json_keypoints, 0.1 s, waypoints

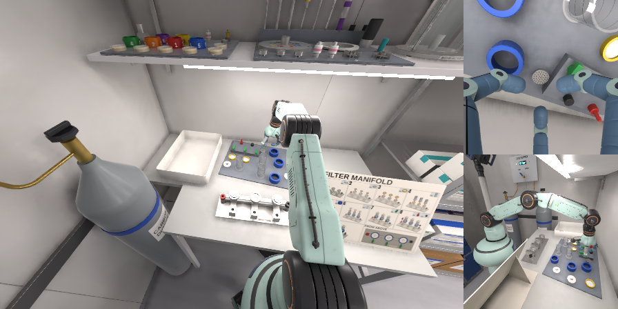R 580 -386 102, 10 4 -99, 71 69 10, 40, tips 0 -28 132, 24 14 132, -24 14 132. Base. Camera 41 170 724, 63 -35 -69, -48 -87 0
{"arm": {"points": [567.7, -391.1, 221.2, 558.7, -406.9, 98.9, 601.5, -365.3, 105.0], "thumb": [0.0, -27.7, 132.2], "index": [24.2, 14.2, 132.4], "middle": [-24.5, 14.0, 132.4]}, "base": [0.0, 0.0, 0.000]}

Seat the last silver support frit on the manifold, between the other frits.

{"arm": {"points": [591.9, -408.1, 190.9, 586.2, -424.8, 68.4, 627.9, -382.0, 75.5], "thumb": [0.0, -27.8, 132.2], "index": [23.8, 13.7, 132.3], "middle": [-24.6, 14.0, 132.3]}, "base": [0.3, -0.3, 0.001]}
